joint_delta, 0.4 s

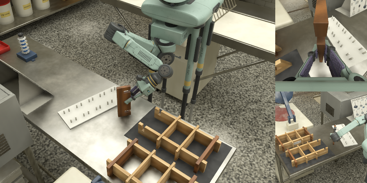R joints 47 122 -81 135 -103 108 127, 662 14 973, 61 -55 -58, -67 -74 -1, 14. Torso joints 583. Base. Camera 1515 583 1921, -65 -39 -66, -52 85 1

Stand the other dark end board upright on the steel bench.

R497497491502495498506486 B500500500
